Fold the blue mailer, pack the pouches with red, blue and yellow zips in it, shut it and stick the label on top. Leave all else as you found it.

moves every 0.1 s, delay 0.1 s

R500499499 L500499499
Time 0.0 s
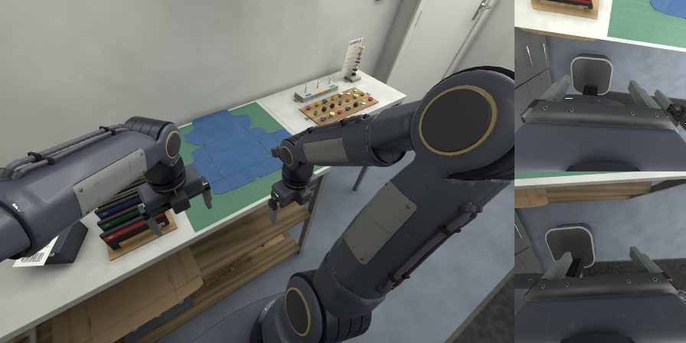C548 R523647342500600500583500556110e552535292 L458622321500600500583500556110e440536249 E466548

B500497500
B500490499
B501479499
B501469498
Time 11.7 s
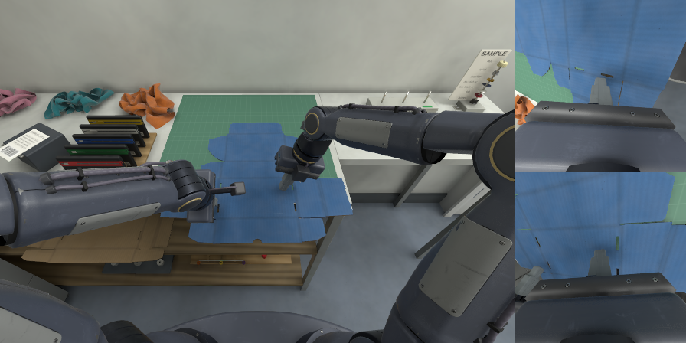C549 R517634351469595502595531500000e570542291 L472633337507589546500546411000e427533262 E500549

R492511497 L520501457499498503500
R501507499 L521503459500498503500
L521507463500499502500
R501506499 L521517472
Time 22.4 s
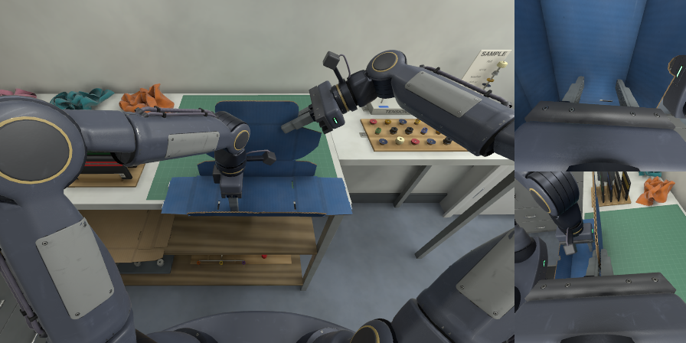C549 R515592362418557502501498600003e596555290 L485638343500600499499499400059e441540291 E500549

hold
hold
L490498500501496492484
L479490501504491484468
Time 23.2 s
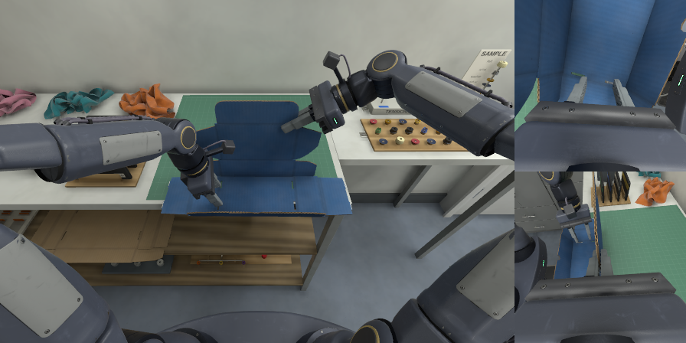C549 R515592362418557502501498600003e596555290 L472634345528595511518506402042e426538280 E500549

L467497509507489482466
L470498513507489482500
L475500521507489482500
L479502527507489482500
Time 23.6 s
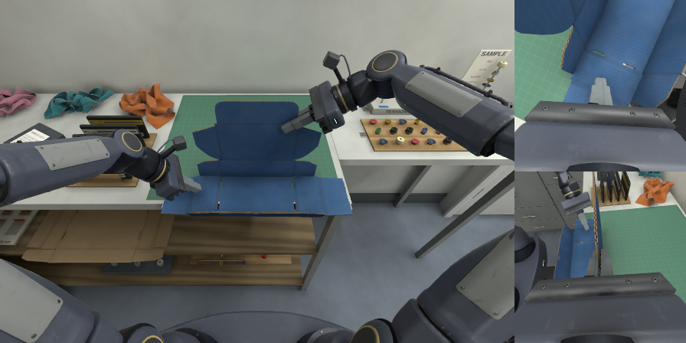C549 R515592362418557502501498600003e596555290 L458633350549583526536508407000e417539272 E500549

L484503535506490485500
L491502539504493490500
L506502538502497495500
L518502534501499498500
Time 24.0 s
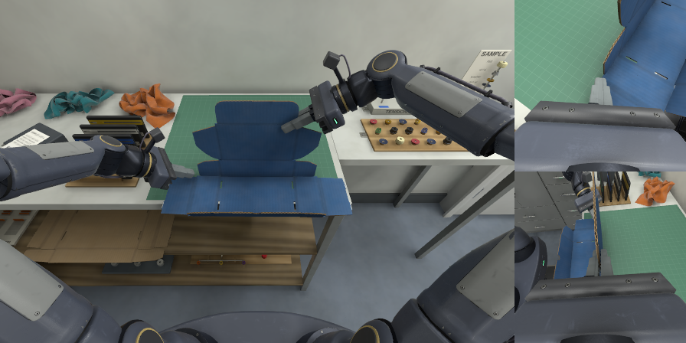C549 R515592362418557502501498600003e596555290 L453635363560571538548507413000e410545279 E500549

L515500520
L506499506
hold
hold
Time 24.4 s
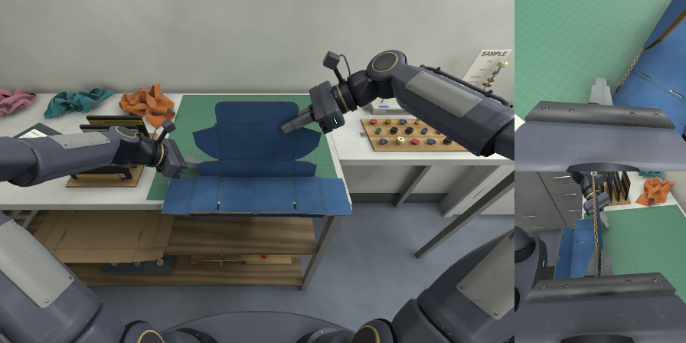C549 R515592362418557502501498600003e596555290 L458635373561569539549506413000e410549287 E500549

L508500487
L515500474
L513499466
L510499465
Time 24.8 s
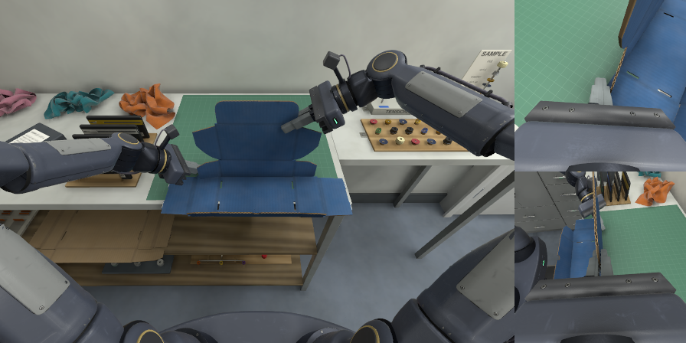C549 R515592362418557502501498600003e596555290 L462635366561569539549506413000e410547284 E500549

L514500468501499502500
L522500474501499506500
L529500484502500511500
L532500493503499514500
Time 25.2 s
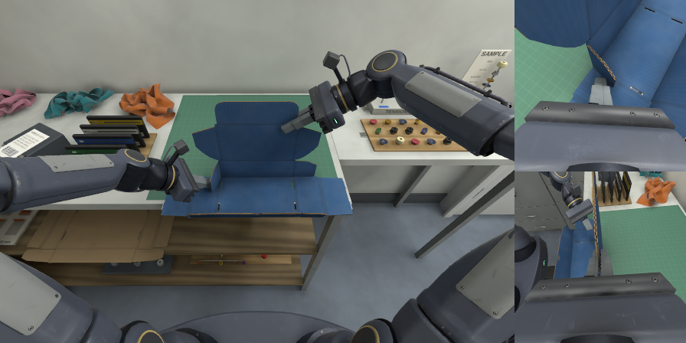C549 R515592362418557502501498600003e596555290 L469635354556572541550511414000e413542275 E500549

L530500504503498514500
L526499513503498513500
L520498514502499511500e536494510
R500505498 L511498507501499506500e517498505
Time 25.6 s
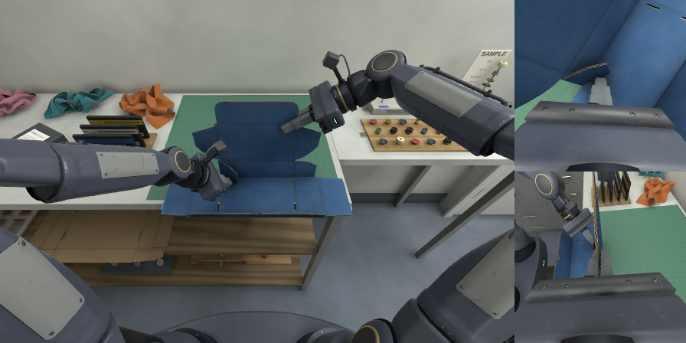C549 R515592362418557502501498600003e596555290 L480636356541579545548523416000e428537278 E500549

L495498497499502503500e499500498
L477499485496507504500
L463498479493511505500
L456497481492512506500
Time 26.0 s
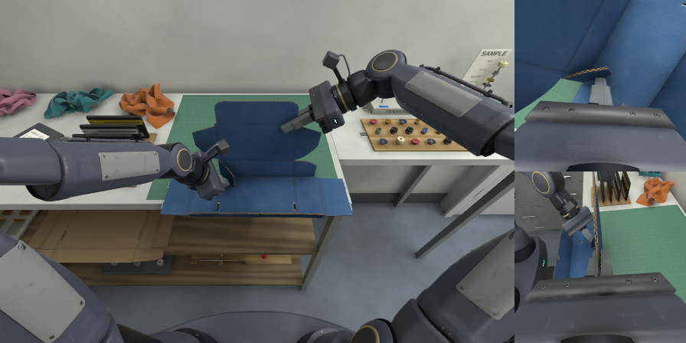C549 R515592362418557502501498600003e596555290 L478635355536583542543525413000e429536276 E500549

L456497482492512507500
L460497476492512507500
L466497468491512507500
L475498460491512507500
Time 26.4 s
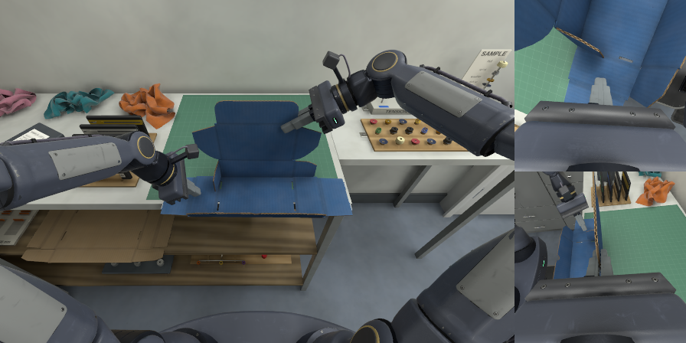C549 R515592362418557502501498600003e596555290 L458634344533591523522517404000e422536269 E500549

L486500456492512507500
L498500455492512507500
L512500462493510506500
L527500475496506503500
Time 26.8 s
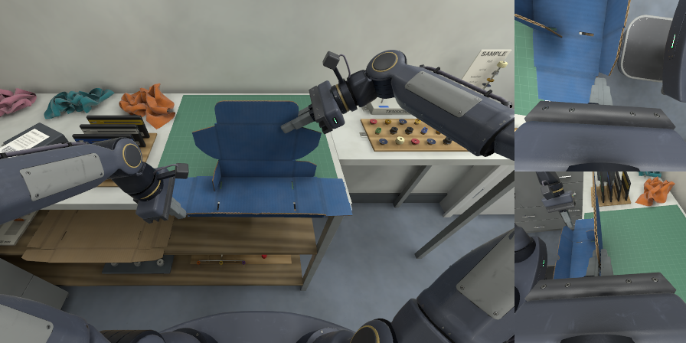C549 R515592362418557502501498600003e596555290 L454633326526596507503506400000e421535259 E500549

L529500495498503501500
L516500517
L507501532
L507503535
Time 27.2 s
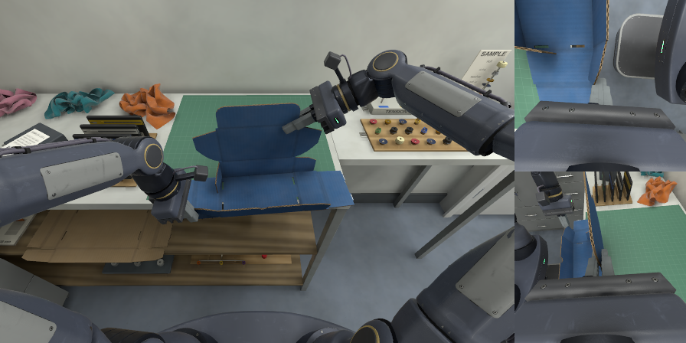C549 R515592362418557501500498600005e596555291 L461633327524597503499504400000e422535262 E500549

L514503532
L523503527
L531502516
L534500505
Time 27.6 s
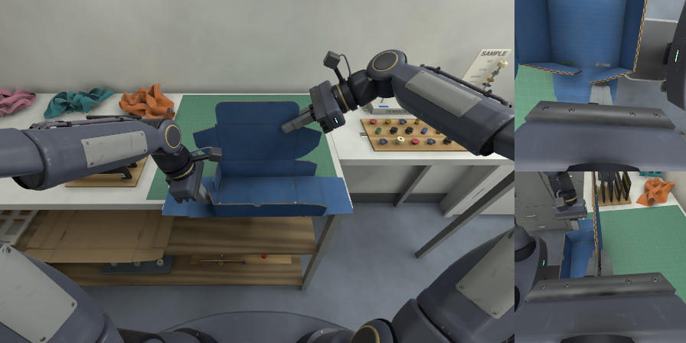C549 R515592362418557502501498600003e596555290 L468634339524597502499503400000e425537275 E500549

L533499493
L529499482
L520500480
L509500489
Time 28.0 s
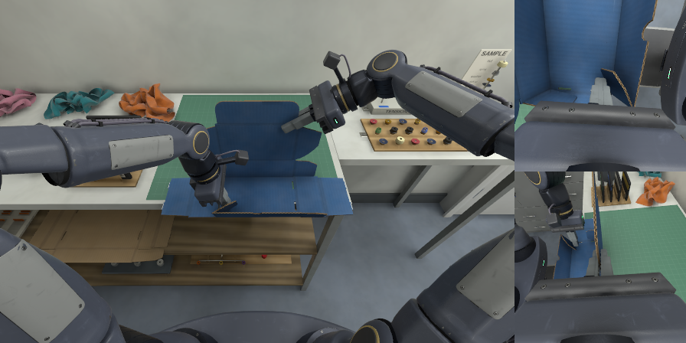C549 R515592362418557502501498600003e596555290 L481634335524597503499503400000e429537278 E500549

L502499497
L500499499
hold
hold
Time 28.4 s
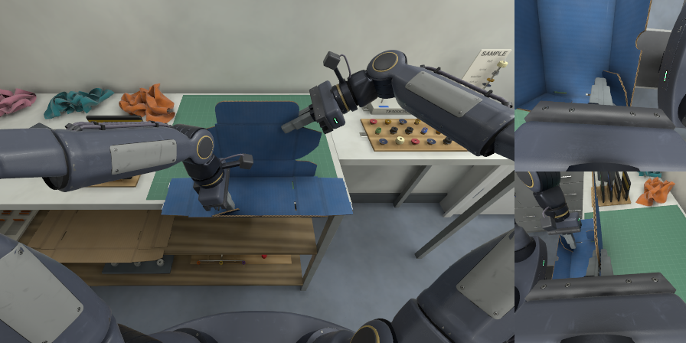C549 R515592362418557502501498600003e596555290 L483634334524597503499504400000e430536277 E500549

L489490509499500501530
L479479518499500502540
L476471518499500502540
L479469511498500501540
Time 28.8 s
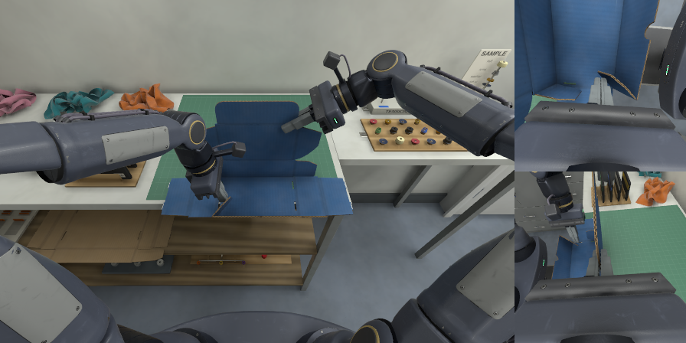C549 R515592362418557502501498600003e596555290 L477628339523597502499502400007e429536277 E500549

L482473510498500501540
L486480510499500502540
L492490507499500501540
L497497502500500500532
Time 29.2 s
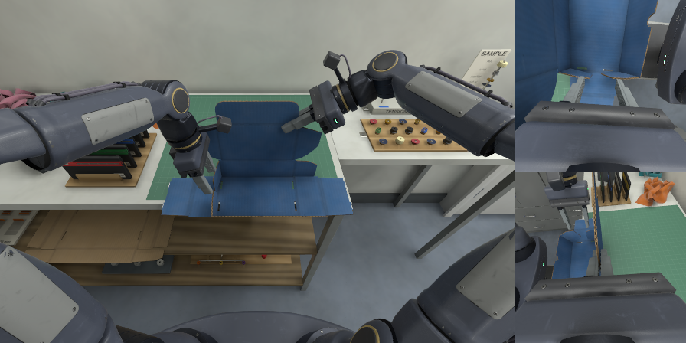C549 R515592362418557502501498600003e596555290 L470617343521598500499500400065e427536275 E500549

hold
hold
hold
L501503497500499500508
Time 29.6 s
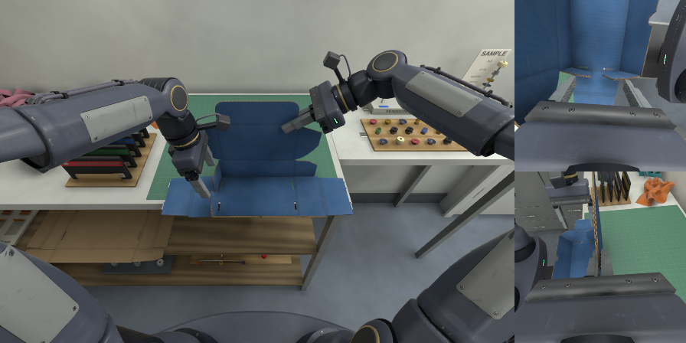C549 R515592362418557502501498600003e596555290 L470617344521598500499500400090e427536275 E500549

L502506495500499500516
L502508494500499500500
L502508495500499500482
L503505500
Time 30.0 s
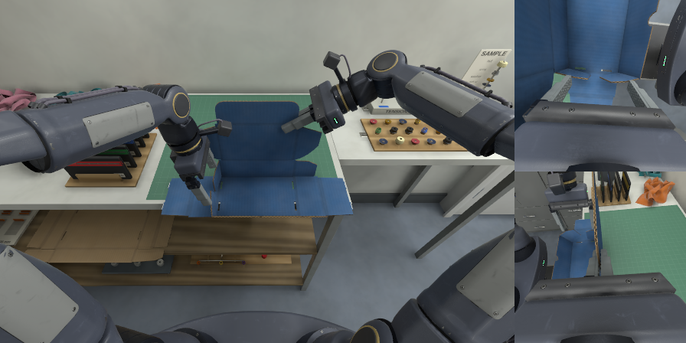C549 R515592362418557502501498600003e596555290 L471620342521598500500500400106e427536275 E500549

L504503506500500500465
L505505509
L506509510500500500460
L506511507
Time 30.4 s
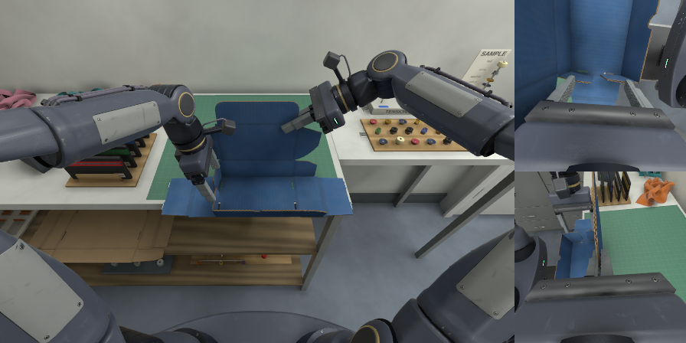C549 R515592362418557502501498600003e596555290 L473621345521598499501499400086e428537278 E500549

L506511505
L506512503
R499505500498500499527 L506514502
R498503500 L504514502
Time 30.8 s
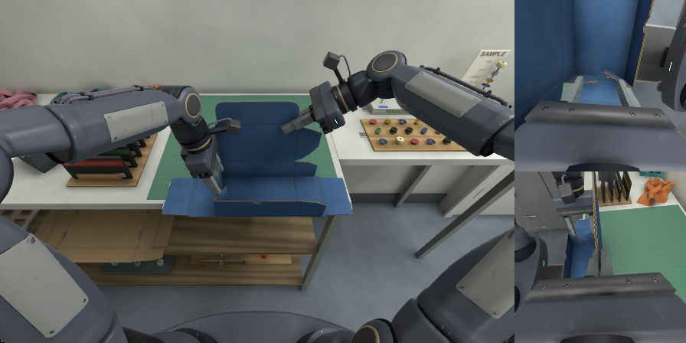C549 R515592363418557502501498600003e596555291 L475622347521598501501501400064e430538282 E500549

R498501500
R499499500499501500500
R500498502
R501499513
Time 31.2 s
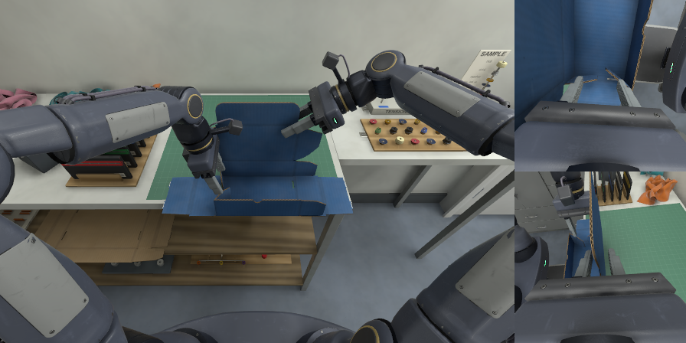C549 R515592362418557501501500600030e596555291 L476622347521598502501502400064e430537281 E500549

R501499525
R501499530
R503497529498502500497
R517489519493510501500
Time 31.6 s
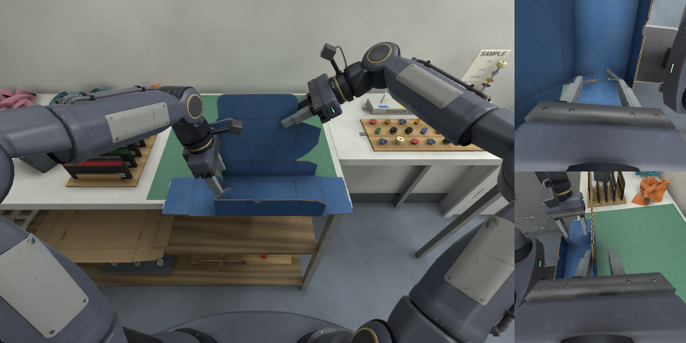C549 R515592371418557501501500600030e593559298 L476622348521598502501502400065e430537281 E500549

R532481506487519502500
R542484498483524502500
R543494495482524502494
R540506493482524503500
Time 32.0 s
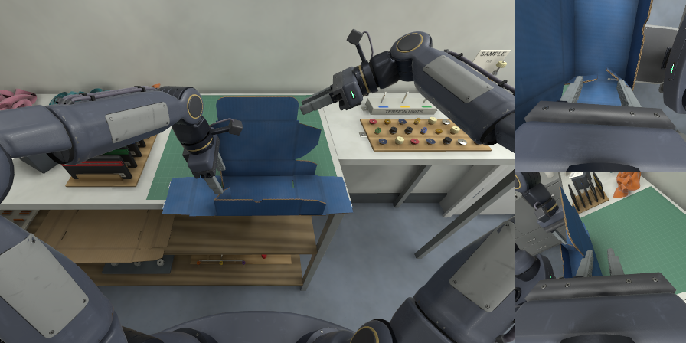C549 R529586375418556512528521594021e595556293 L476622348522598502501502400064e430537281 E500549

R538515492482524503493
R532524494482523502500
R524531496483523502494
R514538498483523502500
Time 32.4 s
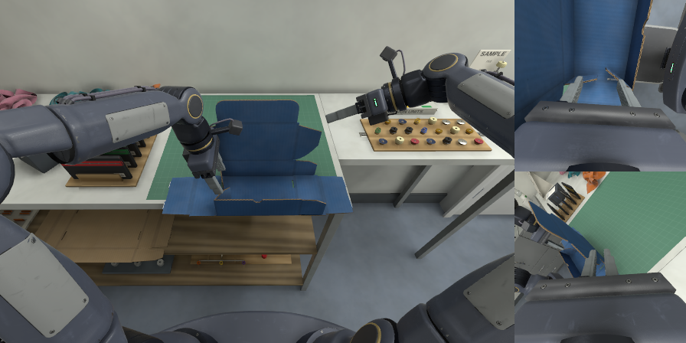C549 R544593372423558526557545569007e597550281 L476622347522598502501502400064e430537282 E500549

R509545499482524502494
R504548500482524503500
R501547500483523502500
R497547499484521502500
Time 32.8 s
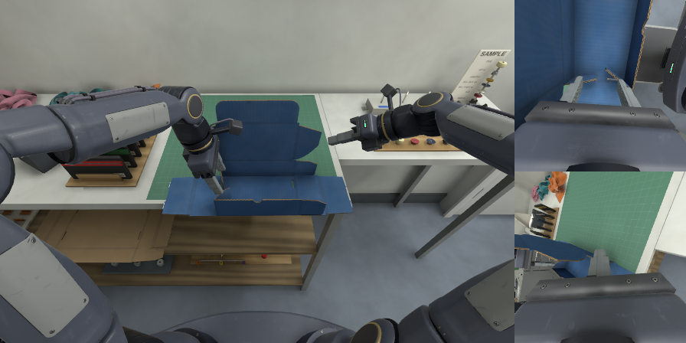C549 R548613371431563536573561531000e596548277 L476622347522598502501502400064e430537282 E500549

R492547500486519502500
R484542503490513501500
R477533506495507500500
R483519505498503499500
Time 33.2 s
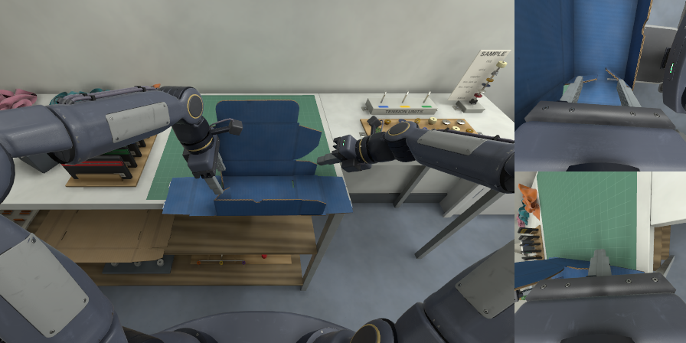C549 R543632372439569539575566502000e596550283 L476622347522598502501502400064e430537281 E500549

hold
R499500500500500500500 L499513500498500501500
hold
R499500498
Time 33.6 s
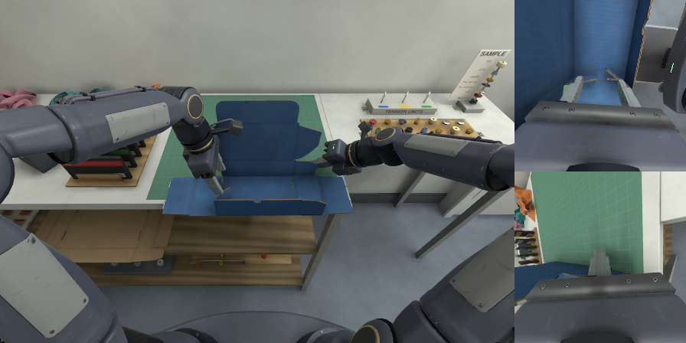C549 R541635373440569540576565500000e595552287 L476622347521598502501502400064e430537281 E500549

R491500489
R484499478
R487499470
R491500467
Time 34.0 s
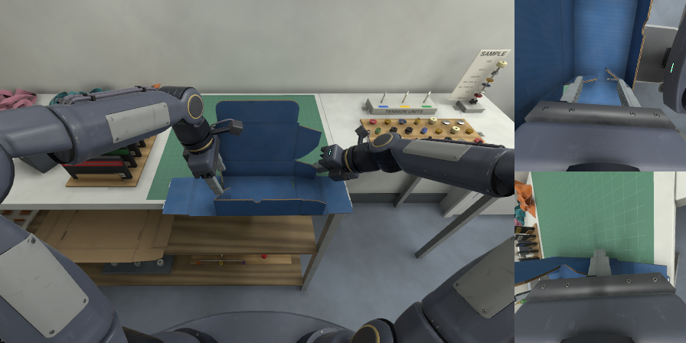C549 R536635366440569540575566500000e594550284 L476622347521598502501502400064e430537281 E500549

R486500470500500498500
R477500476501500495500
R473501485502501491500e481487496
R473501494502502488500e474487502
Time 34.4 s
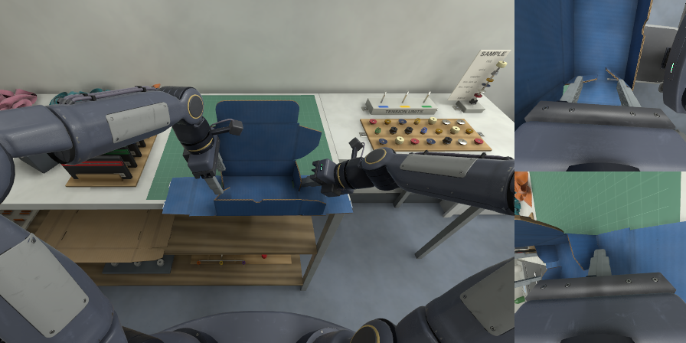C549 R531635355442571541578563501000e591545276 L476622347521598502501502400064e430537281 E500549

R474500502502502488500e468487506
R477499509502501488500e464488510
R478499514503501488500e461490512
R484499513502501491500e470494509
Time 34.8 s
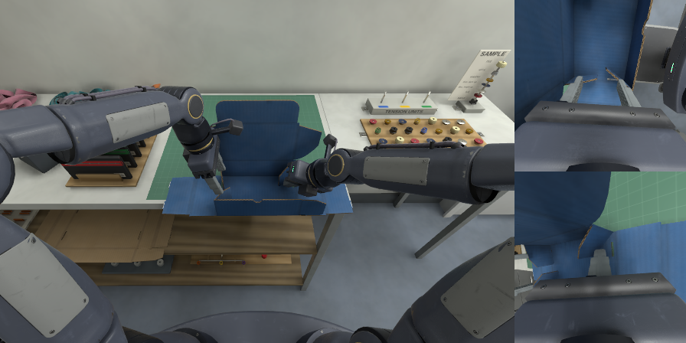C549 R519635356459579545589546501000e578539279 L476622347521598502501502400064e430538281 E500549

R492499507
R507500496497499499500
R524499485492497499500
R538498480488495498500
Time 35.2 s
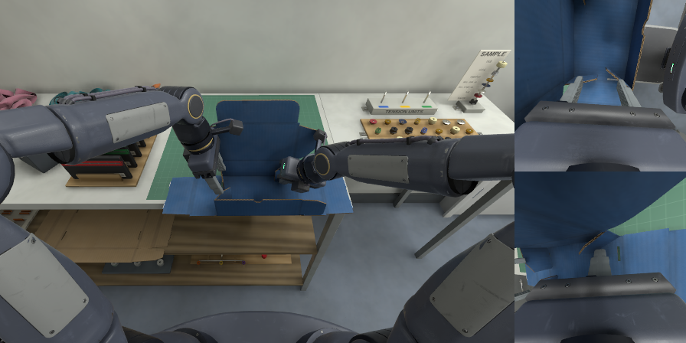C549 R519635356464583543592540500000e572538280 L476622347522598502501502400064e430537281 E500549

R544498483487494498500
R544498482486494498500
R540498476486494498500
R532498468486495498500
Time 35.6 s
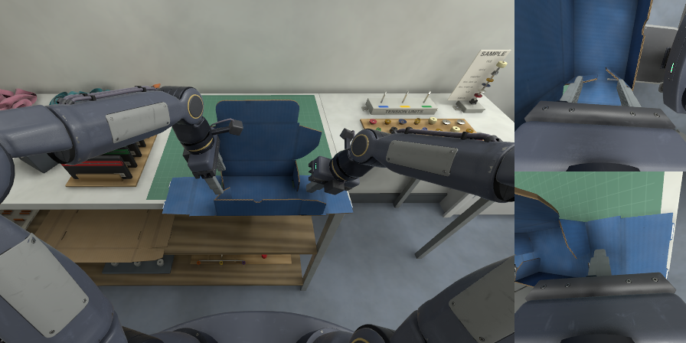C549 R537634348463590523593537500000e581538274 L476622347521598502501502400064e430537281 E500549

R523499460486495498500
R512500456487494498500
R500500457488495498500
R486500464489496499500
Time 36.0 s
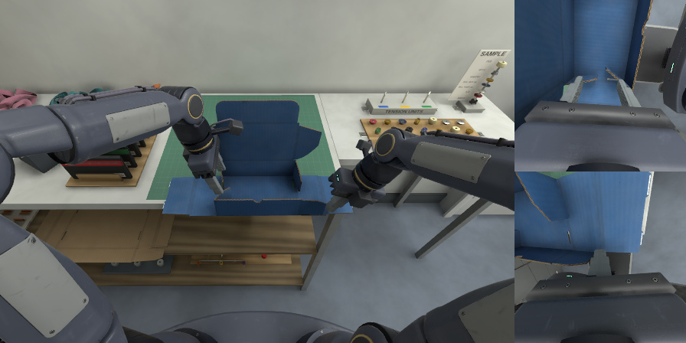C549 R545633333465593505594535501000e582537266 L476622348521598502501502400064e430537282 E500549

R471500478493497499500
R473500498
R487500518
R497500532499500500500
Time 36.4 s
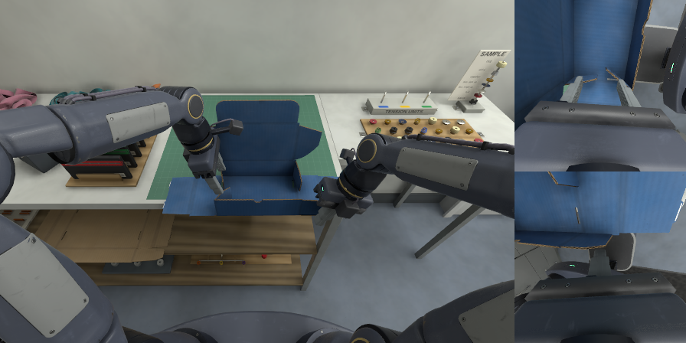C549 R537633324466594494594534501000e581536266 L476622348521598502501502400064e430537282 E500549

R497501536
R489500532
R479500525
R471500517
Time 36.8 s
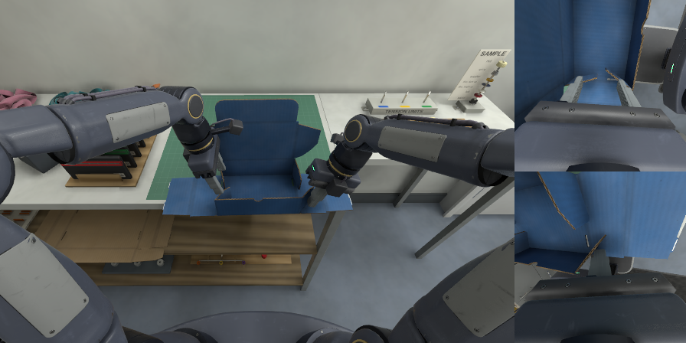C549 R534633337466594493594534501000e580540278 L476622348522598502501502400064e430537281 E500549

R468500507
R468499496
R470499485
R478500483
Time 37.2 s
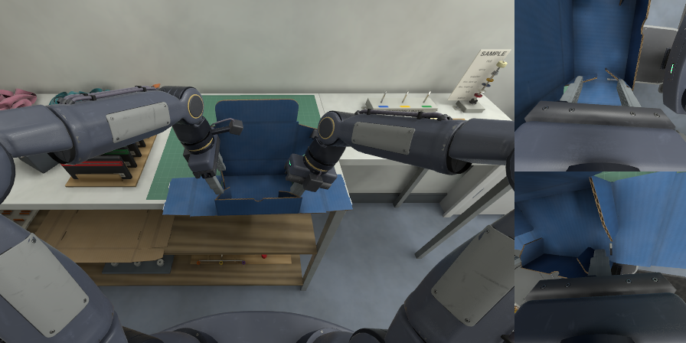C549 R522633340466594493594534501000e576541285 L476622348522598502501502400064e430537281 E500549

R490500491
hold
hold
hold
R510500512
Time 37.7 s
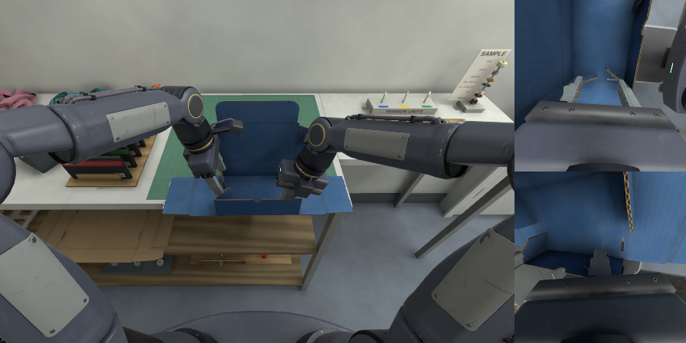C549 R516633336466594493594534501000e575540284 L476622347522598502500502400065e430538281 E500549

R521500523
R531499520
R536498507500500501500
R540497496503501504500
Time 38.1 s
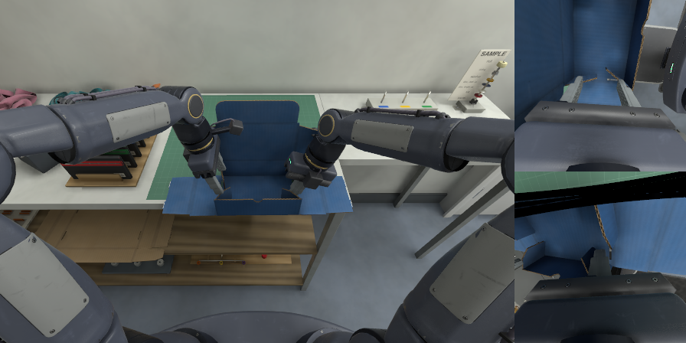C549 R524633343466594493594534501000e577542286 L476622347522598502500502400064e430538281 E500549

R541497487504502507500
R542498486505503509500
R540500489505503509500
R542502491505502508500
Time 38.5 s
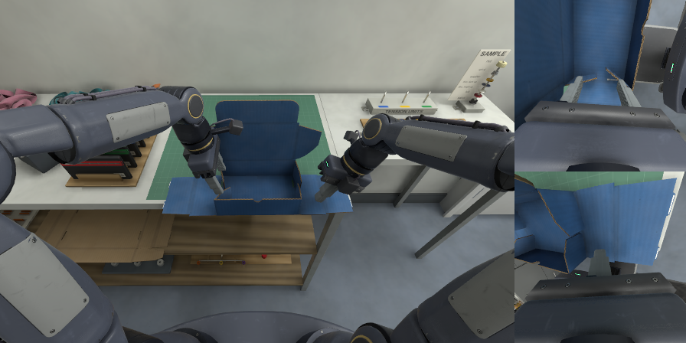C549 R539632340459591498591541501000e583540274 L476622348522598502500502400064e430538282 E500549

R543503494505502508500
R543505495505502508500
R541505496505502507500
R525503498503501505500
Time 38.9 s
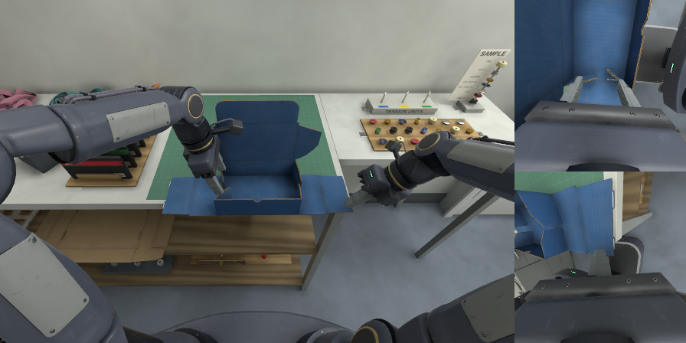C549 R560633336446584508584554501000e587540267 L476622348522598502500502400064e430538282 E500549

R509501500
hold
hold
hold
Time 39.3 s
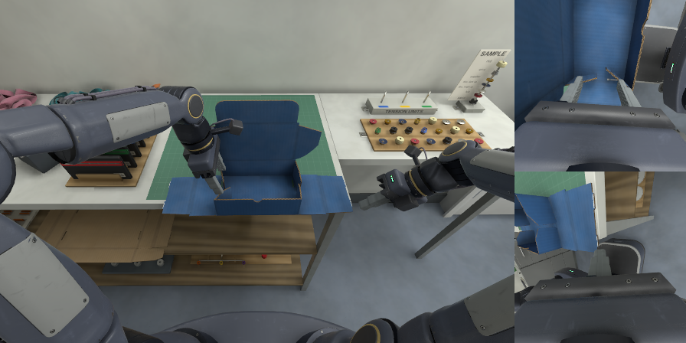C549 R567634335442581511582558502000e588540267 L476622348522598502500502400064e430538282 E500549

hold
R499501501
R498501502
hold
hold
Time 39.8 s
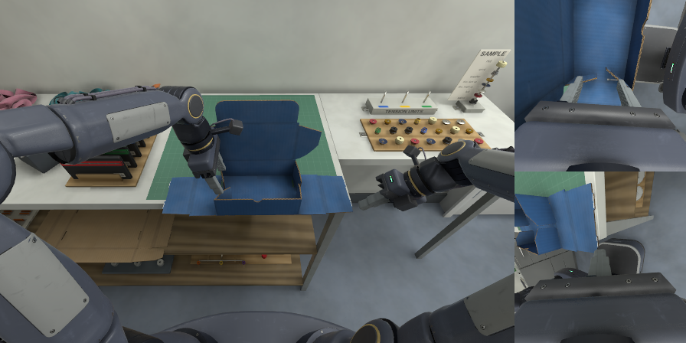C549 R567634336442581510582558502000e588541268 L476622348522598502500502400064e430538282 E500549

hold
R502507500
R503515500500501500500
R500519500
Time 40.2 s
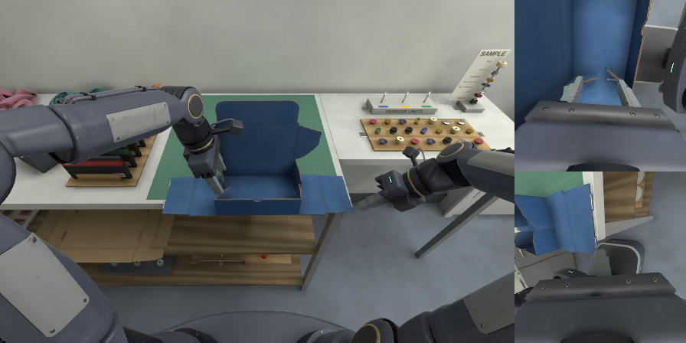C549 R567636336443581511582558502000e589541268 L476622348522598502500502400064e430538282 E500549

R496517500
R492511500
R489503500
R487500500
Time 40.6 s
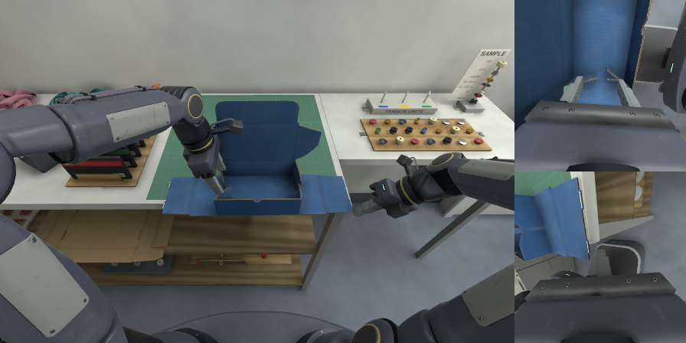C549 R565642336442581511582558501000e591543272 L476622348522598502500502400064e430538282 E500549

R488497500
R490485501
R487471502
R485466506501500500500
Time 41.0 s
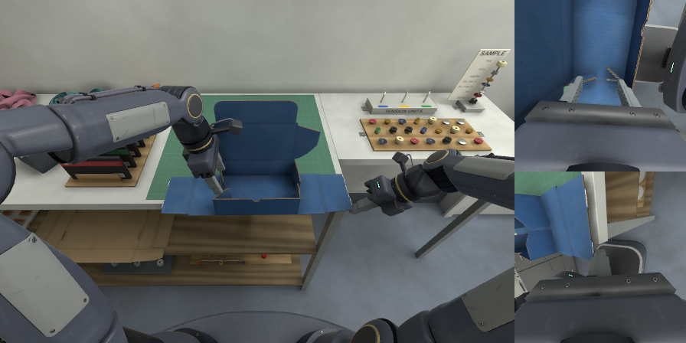C549 R562638336443581511582557500000e589541270 L476622348521598502501502400065e429538281 E500549

R483467511502501500500
R482470515503501500500
R480472516503501501500
R477474516503502501500
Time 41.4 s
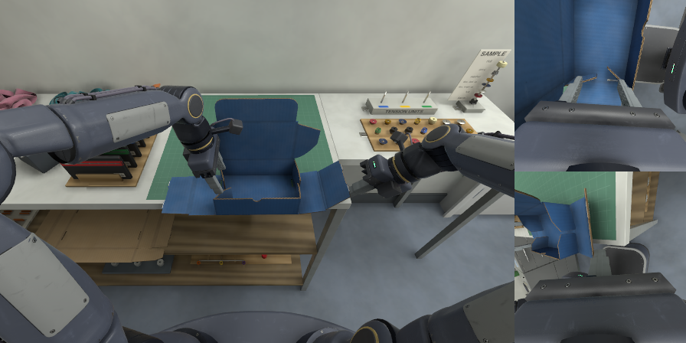C549 R555625341443581514582557501000e585538265 L476622348521598503501503400066e430538282 E500549

R476477516502502500500
R473478517503502500500
R472482515503502500510
R469486512503502500509
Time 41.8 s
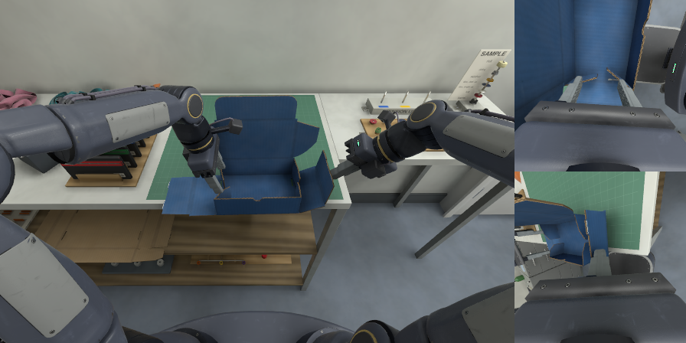C549 R546616347444581518582557501000e583537264 L476622348521598504501503400067e430537281 E500549

R467493510502501501524
R468503507501501501500
R470511504501501500526
R474521502
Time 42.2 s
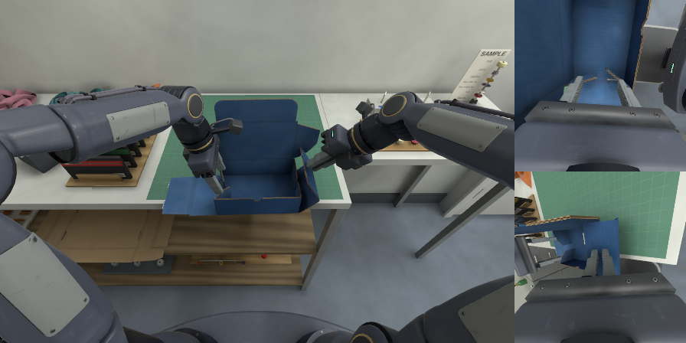C549 R531613351444580522582557501009e582538267 L476622348521598502501502400064e430538282 E500549

R481526501501501499500
R487522503502501493500
R488517505503502486500
R488518507504502484500
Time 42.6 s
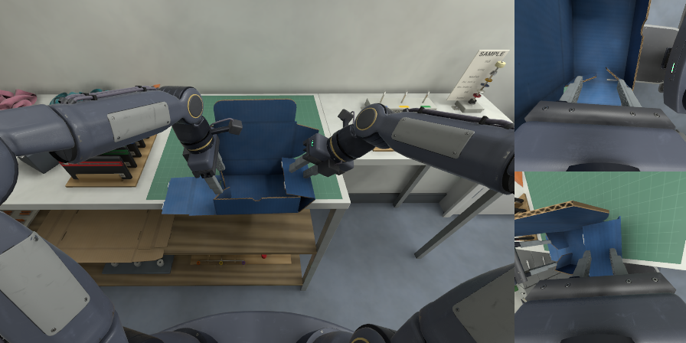C548 R525619352451584525587550501035e580538272 L476623348521598502501502400065e430538283 E500549

R489520507505501484500
R491522505505501484500
R491523506505501485500
R492525507505500486500
